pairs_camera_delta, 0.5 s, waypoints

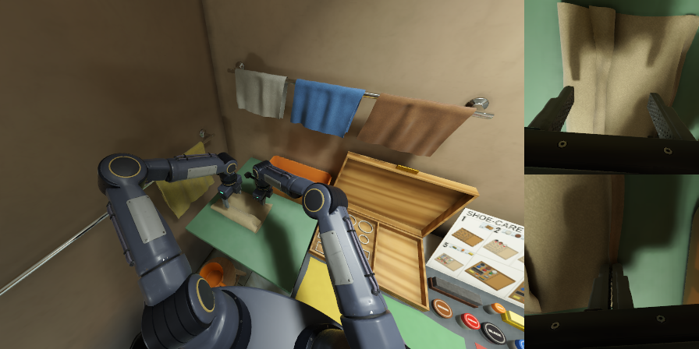R 3 138 877, 0 70 71, 50 -62 61, 2. L -137 113 825, 1 69 72, 50 -62 60, 84. Base. Head 15 45. Camera 735, 0 -70 -71

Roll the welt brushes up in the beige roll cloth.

R: position x=+0 y=+0 z=+0 rotation rx=+0.0 ry=+0.0 rz=+0.0 grip=+2 | L: position x=-5 y=+40 z=-11 rotation rx=-0.5 ry=+0.1 rz=+0.0 grip=+7 | base forward=+0 left=+0 turn_left=+0.0 | head pan=+0.2 tilt=+0.0
